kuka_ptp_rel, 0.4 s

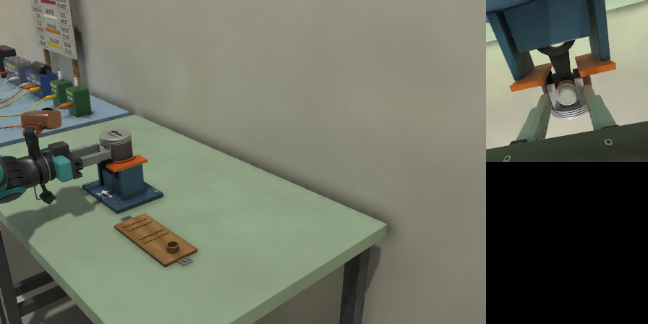R joints -73 -4 127 -116 56 131, 409 559 126, 91 41 0, -41 91 0, 44. Camera 403 -574 571, 28 87 -40, 95 -31 -1

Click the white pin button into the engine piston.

PTP_REL {A1 -3.78, A2 -2.73, A3 2.01, A4 3.30, A5 2.62, A6 -2.35}
GRIP(106.2)
